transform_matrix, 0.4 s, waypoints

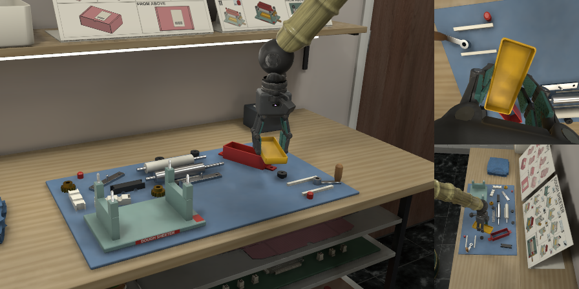R 711 -302 109, 0 -1 -100, 68 73 -1, 57. Base. Camera 87 687 562, 59 -72 -37, -77 -64 3
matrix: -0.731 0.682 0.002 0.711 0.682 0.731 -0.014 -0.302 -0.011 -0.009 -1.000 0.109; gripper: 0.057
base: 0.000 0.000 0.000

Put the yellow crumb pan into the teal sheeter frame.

matrix: -0.316 0.949 -0.003 0.737 0.949 0.316 -0.004 -0.158 -0.003 -0.004 -1.000 0.144; gripper: 0.053
